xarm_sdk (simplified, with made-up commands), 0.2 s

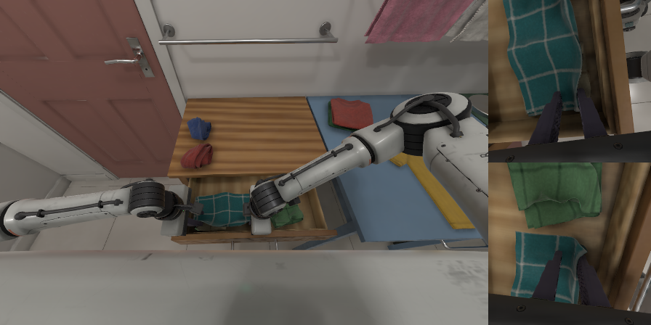R 301 -30 733, 11 9 -99, -99 -3 -11, 26. L 296 157 746, 11 -17 -98, -99 -2 -10, 26. Base. Head 0 56. Camera 141 0 1324, 56 0 -83, 0 -100 0
right.set_servo_cartesian([300.7, -30.0, 733.0, -173.8, 4.8, -87.9])
right.set_gripper_position(174)
left.set_servo_cartesian([295.9, 157.5, 745.5, -174.0, -9.9, -89.6])
left.set_gripper_position(175)
base.move(0.0, 0.0, 0.0)
head.move(0.0, 56.1)

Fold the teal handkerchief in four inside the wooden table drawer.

right.set_servo_cartesian([300.7, -29.9, 736.4, -173.8, 4.8, -87.9])
left.set_servo_cartesian([295.8, 158.0, 749.7, -173.8, -9.8, -89.6])
base.move(0.1, 0.0, 0.0)
head.move(0.0, 55.9)
